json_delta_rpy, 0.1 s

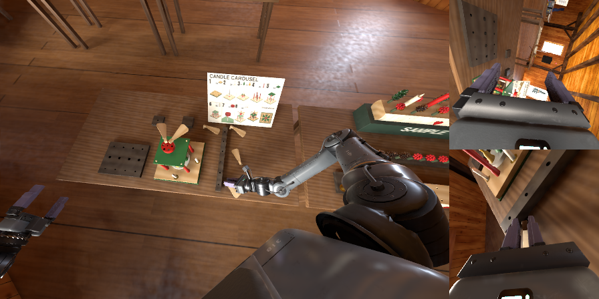R 304 -123 35, 61 53 -59, 25 -83 -49, 19. L 601 458 310, 73 -61 -31, 24 -20 95, 94. Base. Head -35 69. Camera 206 -32 873, 30 -21 -93, -57 -82 0

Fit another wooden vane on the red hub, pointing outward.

{}
